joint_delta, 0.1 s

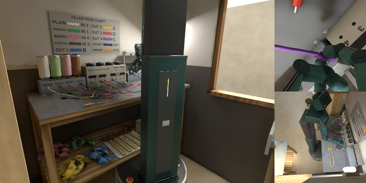R joints 9 3 98 -4 -106 -41, 452 -17 94, 48 28 -83, 71 43 56, 22, tips 0 29 106, 12 7 150, -13 7 150. Torso joints 792. Base. Camera -889 458 298, 90 -35 -25, -36 -93 1

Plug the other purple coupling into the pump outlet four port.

R413504467495479621485i478487485m522487485 B500500500
